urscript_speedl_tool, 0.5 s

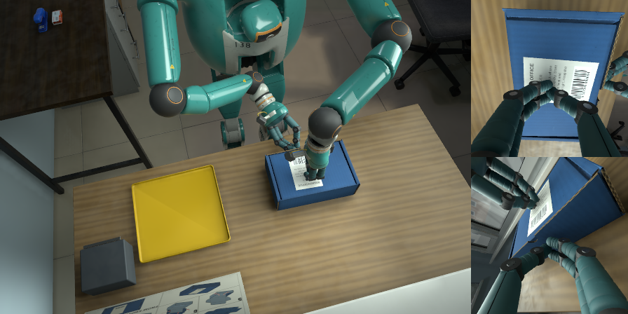R 124 942 548, 53 38 -76, -66 74 -9, 0, tips 0 -5 145, 12 4 146, -12 5 146. L 155 903 440, -1 100 -2, -18 2 98, 0, tips 0 4 144, 12 -3 146, -12 -3 145. Base. Camera 1774, -5 88 48, 100 6 0

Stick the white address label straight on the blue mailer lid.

speedl(in_tool([0.000, 0.000, 0.000, 0.00, 0.00, 0.00]), a=5) # right
rq_move(255) # right
set_thumb([0.000, 0.000, 0.000]) # right
set_index([0.000, 0.000, 0.000]) # right
set_middle([0.000, 0.000, 0.000]) # right
speedl(in_tool([0.001, 0.115, -0.002, 0.00, 0.00, 0.00]), a=5) # left
rq_move(255) # left
set_thumb([0.000, 0.000, 0.000]) # left
set_index([0.000, 0.000, 0.000]) # left
set_middle([0.000, 0.000, 0.000]) # left
set_base([0.000, 0.000, 0.000])
